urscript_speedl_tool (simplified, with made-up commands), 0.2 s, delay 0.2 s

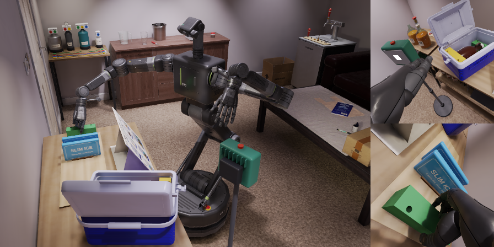R -646 967 1666, -28 96 5, 25 12 -96, 42, tips 15 7 124, 15 86 126, 6 44 74, -10 40 66, -21 39 60. L 152 656 1239, -30 95 6, 16 -1 99, 29, tips 55 -104 74, 26 -143 97, 4 -153 102, -17 -145 98, -40 -123 85. Base. Camera 1817, 0 49 87, 100 0 0

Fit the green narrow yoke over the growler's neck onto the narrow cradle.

right: speedl(in_tool([0.000, 0.000, 0.000, 0.00, 0.00, 0.00]), a=5)
right: rq_move(177)
right: set_thumb([0.000, -0.020, 0.000])
right: set_index([0.000, 0.024, 0.000])
right: set_middle([0.000, 0.000, 0.000])
right: set_ring([0.000, 0.000, 0.000])
right: set_little([0.000, 0.000, 0.000])
left: speedl(in_tool([0.000, 0.000, 0.000, 0.00, 0.00, 0.00]), a=5)
left: rq_move(176)
left: set_thumb([0.000, 0.000, 0.000])
left: set_index([0.000, 0.000, 0.000])
left: set_middle([0.000, 0.000, 0.000])
left: set_ring([0.000, 0.000, 0.000])
left: set_little([0.000, 0.000, 0.000])
set_base([0.000, 0.000, 0.00])
